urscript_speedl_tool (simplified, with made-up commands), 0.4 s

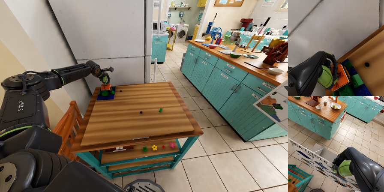R 643 71 133, -35 91 23, 93 32 18, 0, tips 15 40 125, 21 53 126, 4 54 126, -13 52 122, -27 51 109. L -297 441 647, 1 100 1, 9 1 -100, 0, tips 16 -40 104, 22 -49 105, 7 -44 69, -10 -40 61, -21 -40 55. Base. Head 24 41. Camera 1360, 0 66 75, 100 0 0

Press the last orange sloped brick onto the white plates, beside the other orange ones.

right: speedl(in_tool([-0.001, -0.002, -0.001, 0.00, 0.01, 0.00]), a=5)
right: rq_move(254)
right: set_thumb([0.000, 0.000, 0.000])
right: set_index([0.000, 0.000, 0.000])
right: set_middle([0.000, 0.000, 0.000])
right: set_ring([0.000, 0.000, 0.000])
right: set_little([0.000, 0.000, 0.000])
left: speedl(in_tool([-0.003, 0.001, 0.015, 0.01, 0.00, 0.00]), a=5)
left: rq_move(255)
left: set_thumb([0.000, 0.000, 0.000])
left: set_index([0.000, 0.000, 0.000])
left: set_middle([0.000, 0.000, -0.012])
left: set_ring([0.000, -0.002, -0.009])
left: set_little([-0.002, 0.001, -0.005])
set_base([0.000, 0.000, 0.000])
set_head([0.00, 0.00])
